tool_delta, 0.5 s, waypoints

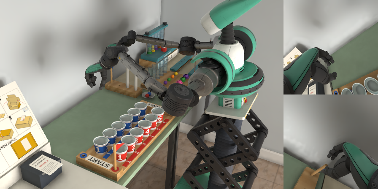R -176 808 1879, -17 98 9, -85 -19 50, 28, tips 15 25 124, 24 68 125, 6 68 125, -10 41 66, -22 39 60. L -187 687 1311, -5 100 2, 87 5 -48, 28, tips 15 -25 124, 24 -68 125, 6 -69 125, -10 -40 66, -21 -39 59. Base. Camera 998, 1 49 87, 100 -2 0

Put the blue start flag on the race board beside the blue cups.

R498492533500500500499t500501500i500500500m500500500r500500500l500500500 L500500500500500500499t500500500i500500500m500500500r500500499l500499499 B500500500
